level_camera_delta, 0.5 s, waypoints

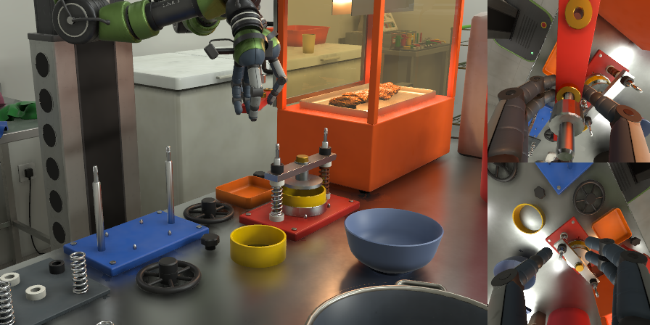R 8 241 1158, -1 100 0, -27 0 96, 46, tips 0 -32 146, 12 31 147, -12 30 147. L 35 253 1338, 0 100 0, 96 0 -27, 29, tips 0 24 144, 12 -22 146, -12 -23 146. Base. Camera 488, 0 29 96, 100 0 0

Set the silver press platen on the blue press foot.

R610551555500437500499t500500500i500500500m500500500 L447500601500470500485t500466483i500528489m500529487 B500500500
